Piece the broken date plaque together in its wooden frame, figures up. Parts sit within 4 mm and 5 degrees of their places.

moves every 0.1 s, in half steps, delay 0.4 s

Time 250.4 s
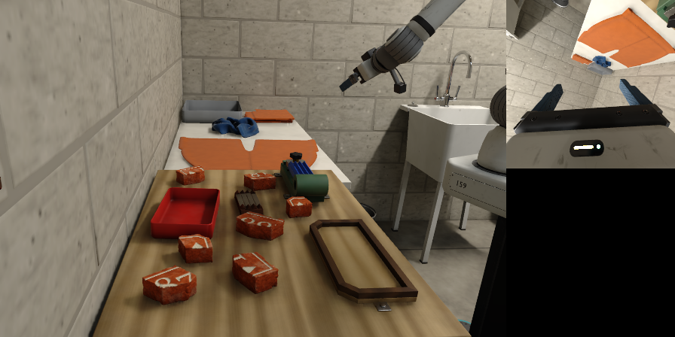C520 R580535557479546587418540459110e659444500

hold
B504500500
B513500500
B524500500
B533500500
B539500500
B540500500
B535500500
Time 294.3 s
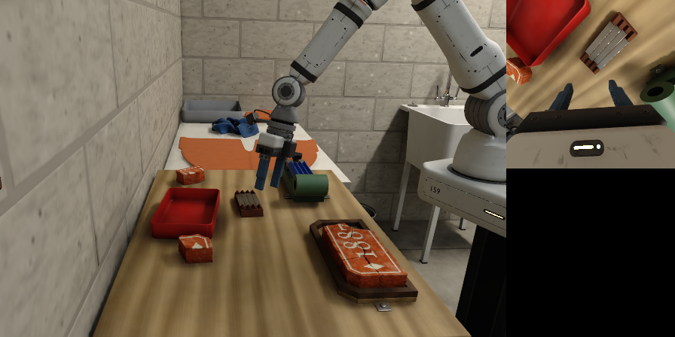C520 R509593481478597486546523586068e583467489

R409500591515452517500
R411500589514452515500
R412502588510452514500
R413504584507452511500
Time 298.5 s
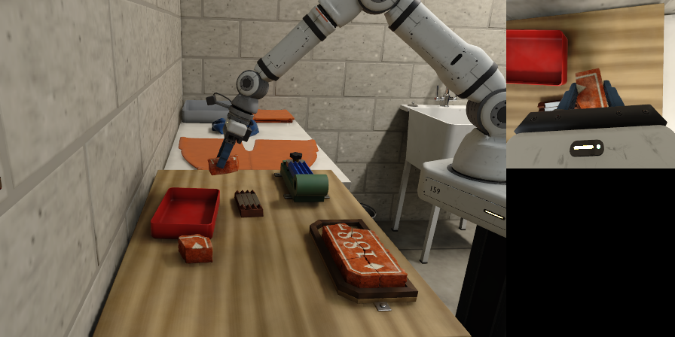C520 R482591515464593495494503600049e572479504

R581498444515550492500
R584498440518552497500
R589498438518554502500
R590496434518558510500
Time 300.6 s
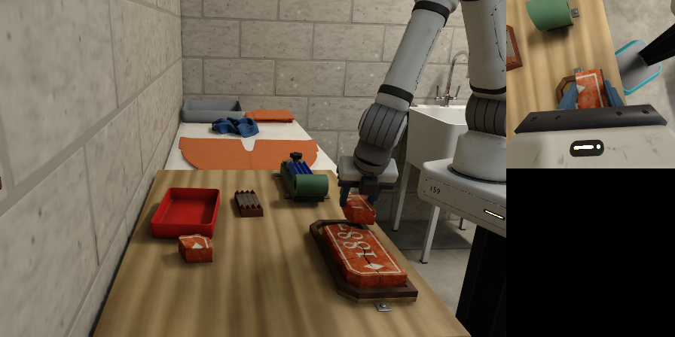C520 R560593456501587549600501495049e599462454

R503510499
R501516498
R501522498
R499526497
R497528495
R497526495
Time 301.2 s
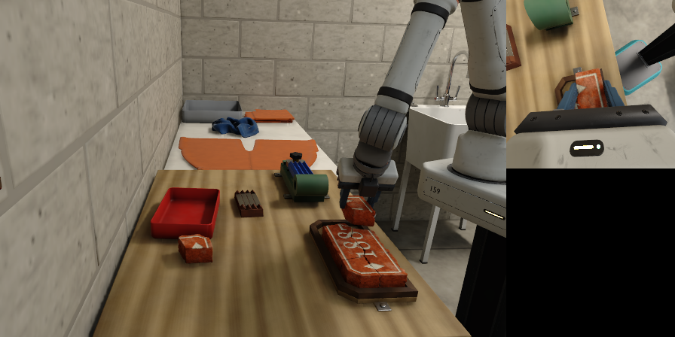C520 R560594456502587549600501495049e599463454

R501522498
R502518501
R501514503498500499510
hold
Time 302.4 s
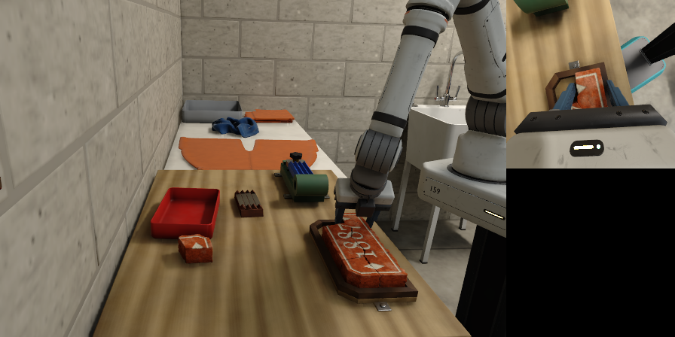C520 R559605455502588548600501495059e592470449

R401470467469472511500
R379488458457456516500
R370498455457448518500
R369500457464446516500
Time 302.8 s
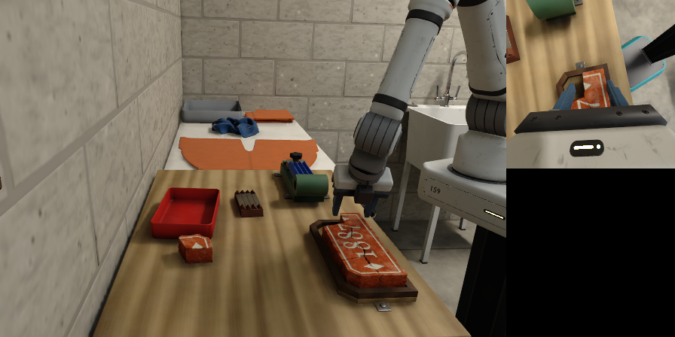C520 R555596453499589545600502498059e596465453

R373502456471446512500
R377500459481448509500
R378500462489450503500
R380502462497448495500
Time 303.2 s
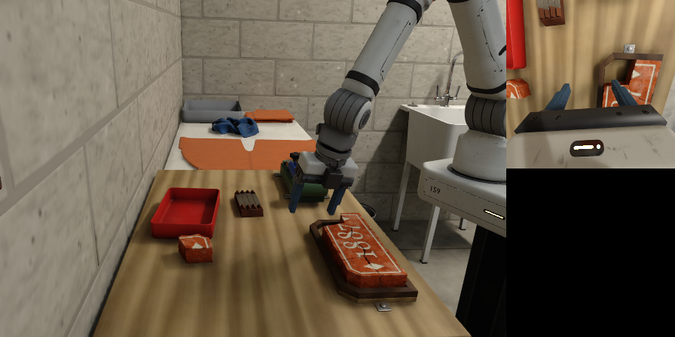C520 R527594444478597511593518531079e592464462

R379506464504448487500
R383508465510450482500
R401512473513458479500
R421514479513464479500
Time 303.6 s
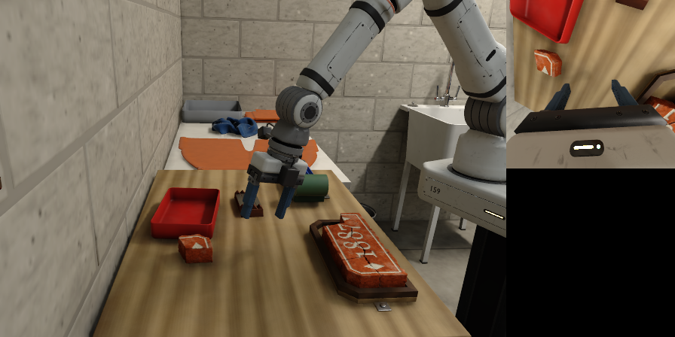C520 R504593437475597495579524557079e584470463

R440516485510474482500
R459522489506484487500
R478520495504492493500
R490508497
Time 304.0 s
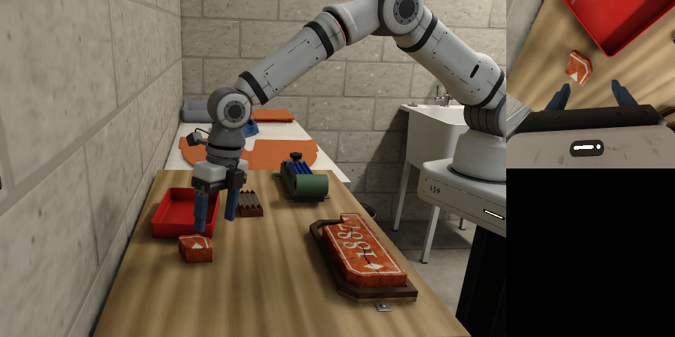C520 R482596431491600496557508581079e567491460

R498500499
hold
hold
hold
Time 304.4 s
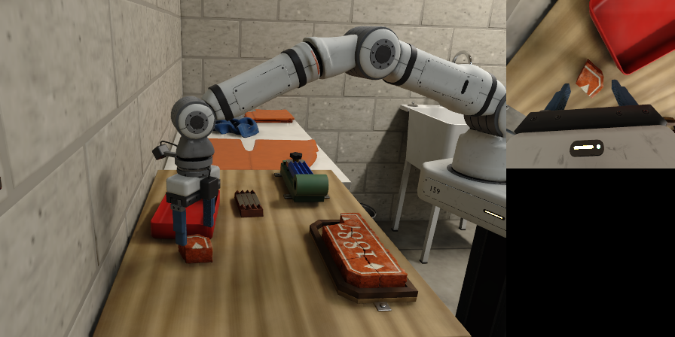C520 R474600429501600500548500588079e558512457

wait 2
R500508500
R501516498
R501520498
R500516500
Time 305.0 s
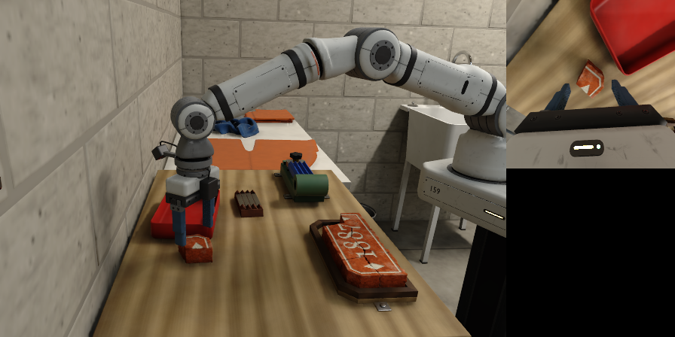C520 R474600429500600500548500587079e558512457

R500510500
hold
hold
R502500501500498500468
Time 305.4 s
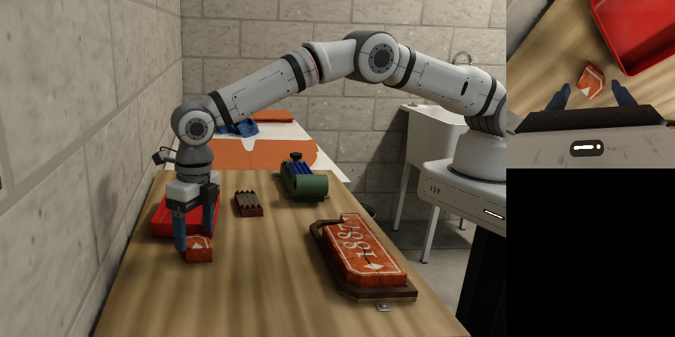C520 R474603429500600500549500587079e557514457

hold
R500498500500500500500
R500498500
hold
hold
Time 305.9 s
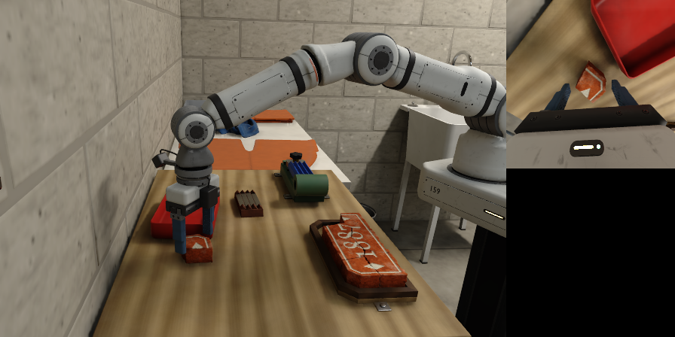C520 R474604429500600500548500588079e557514457

hold
hold
R502480501
R507460504500496500500
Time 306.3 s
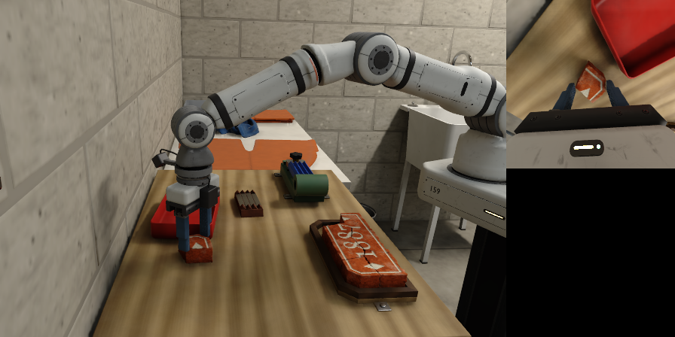C520 R474604429500600500548500588059e557514457

R530440512500486500500
R560434521500472500500
R591442531500454500500
R611460539500440500500
R620478544500432500500
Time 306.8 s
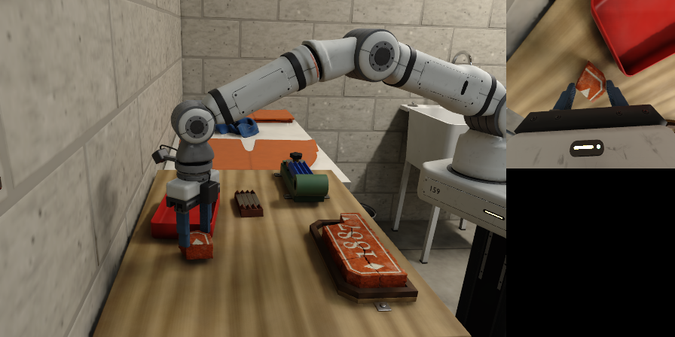C520 R474600429500600500547500588058e558511457

R622488545501430498500
R623494543501430498500
R623498543501430498500
R622500545503430499500
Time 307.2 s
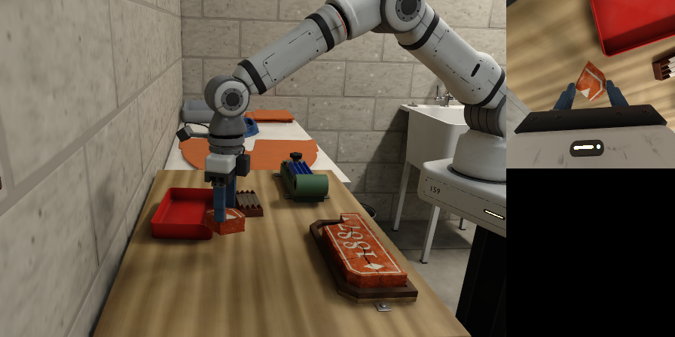C520 R492590435499600500518500598058e570487461

R618500544503432499500
R609500539501438498500
R596502534501446498500
R570506524501464498500
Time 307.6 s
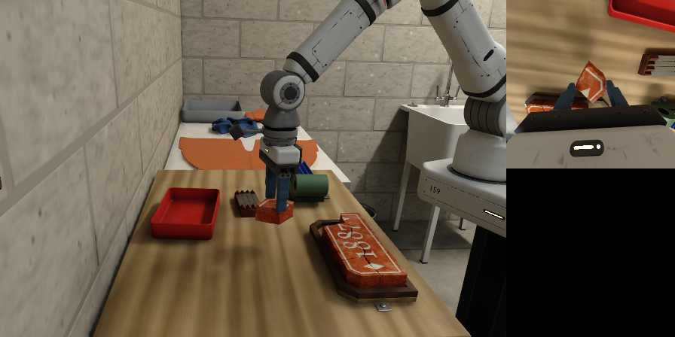C520 R517588444499600500467500594058e585468466

R543510516501480498500
R519508506
R506502502500498500500
R500498500
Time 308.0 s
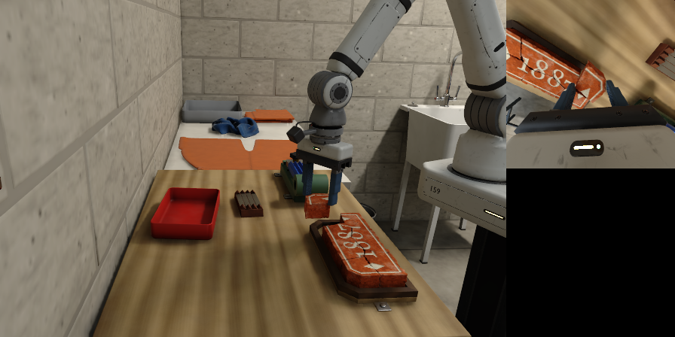C520 R541589452499600500429499570058e597458471

hold
hold
hold
hold
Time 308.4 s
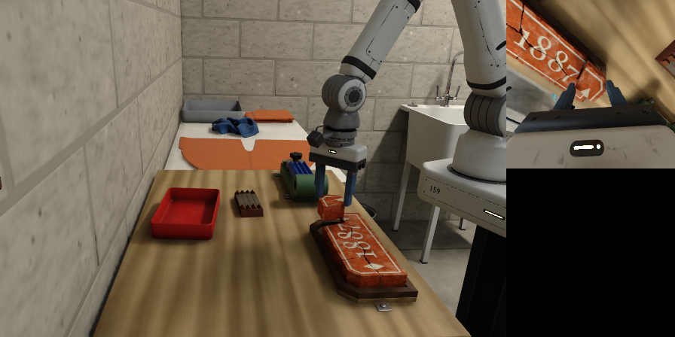C520 R547590454500600500423500563058e599457471

R500504500
R499510502
R499516502
R500522500
R503526497
R504528495
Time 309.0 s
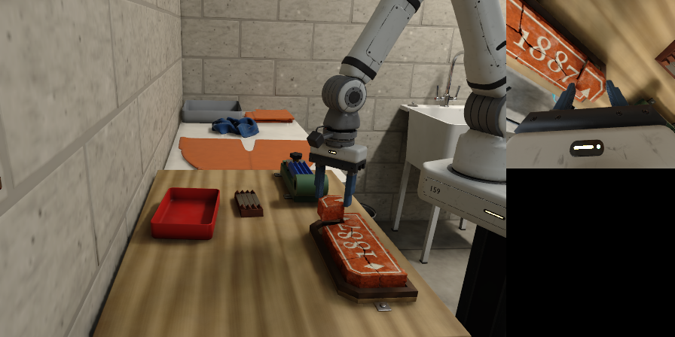C520 R546591454500600500423500563058e599457471

R505526497
R503522499
R501516498
R500510500
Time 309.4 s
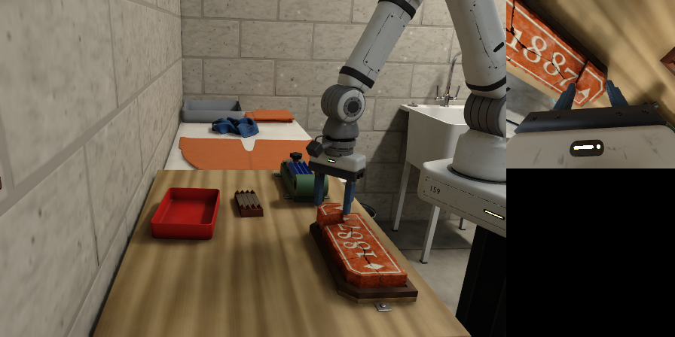C520 R547596454500600500423500563058e596459470

hold
R502500501499500502510
hold
hold
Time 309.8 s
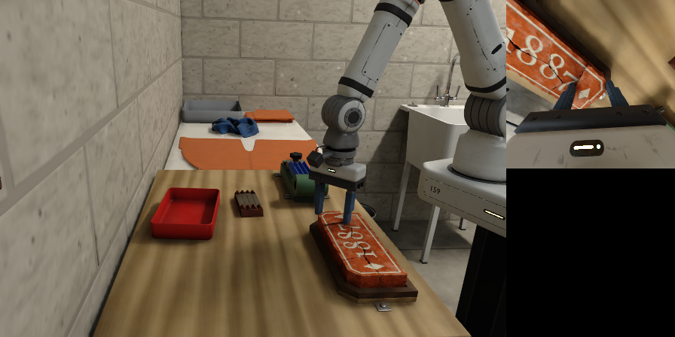C520 R547601453500600500423500563058e592462469

R500500500
hold
hold
hold
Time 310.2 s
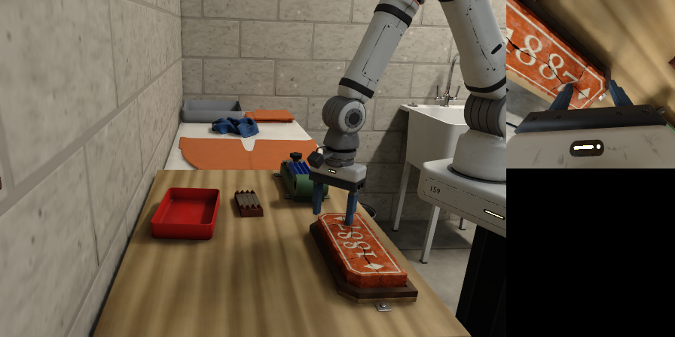C520 R547601453499600500423499563068e592462468

R500498500
R500484500
R500466500499500502540
R498442499497500510540
R496422499494500519540
R500404500489500528534
R506398502487500534500
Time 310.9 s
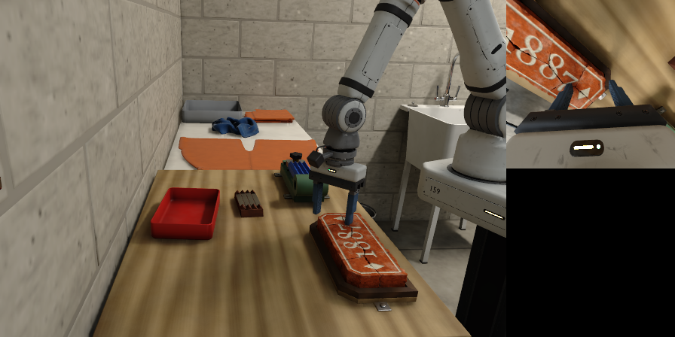C520 R547600453499600500423499563068e593461469

R515406507488500532500
R523424507490500526500
R521446507493500517500
R515466505496500511500
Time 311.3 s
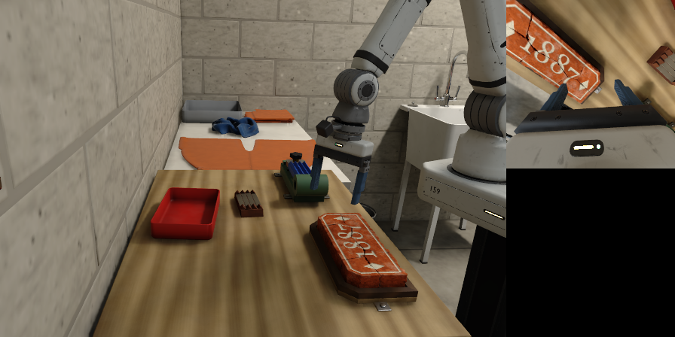C520 R547584453487599496423492563094e608452474

R507484504
hold
hold
hold
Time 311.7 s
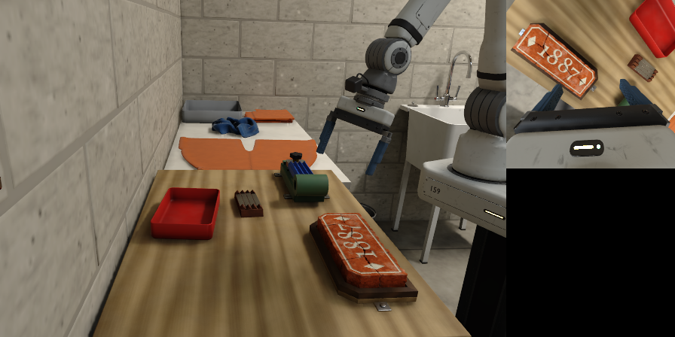C520 R551567454467594488426482564110e630445482

hold
hold
hold
hold
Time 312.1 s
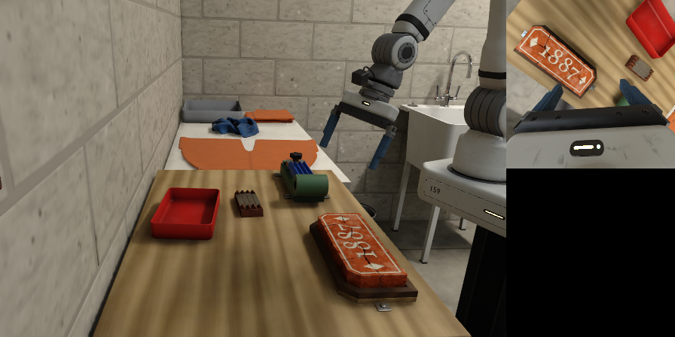C520 R551565455465593488426481564110e633444483

hold
hold
hold
hold
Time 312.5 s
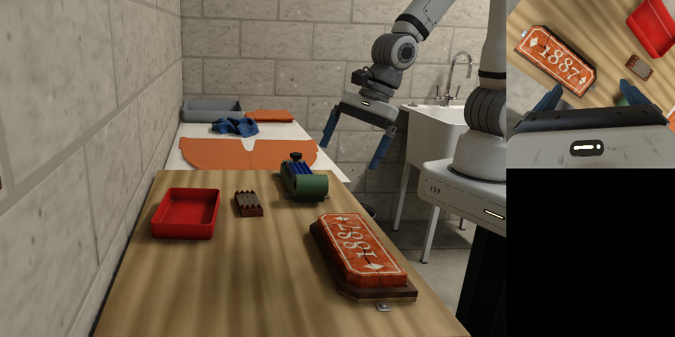C520 R551566455465593488426481565110e633444483

hold
hold
hold
hold
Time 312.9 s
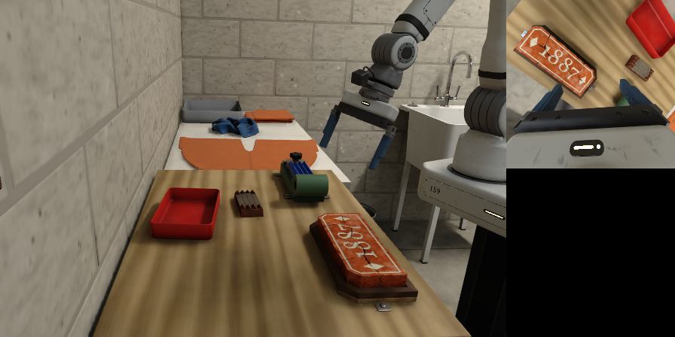C520 R551566455465593488426481565110e633444483

done
